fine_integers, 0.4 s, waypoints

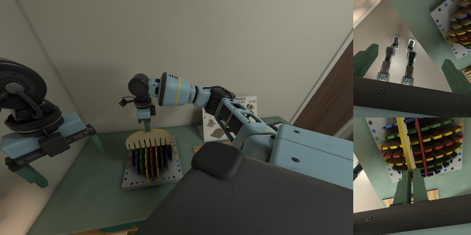R 498 -299 270, 0 -1 -100, 77 -64 0, 5. L 431 -31 358, 0 0 -100, 0 -100 0, 110. Base. Head -49 34. Camera 115 -67 624, 54 -62 -56, -75 -66 0
49768,-29860,27014,28384,13365,-57,547,43090,-3097,35782,31412,13,15,11000,0,0,0,-8506,6002

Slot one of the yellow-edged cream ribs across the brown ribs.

49755,-29789,22046,28383,13369,-49,48,43092,-3111,35770,31411,13,15,11000,-16,-1,-2,-8506,6010
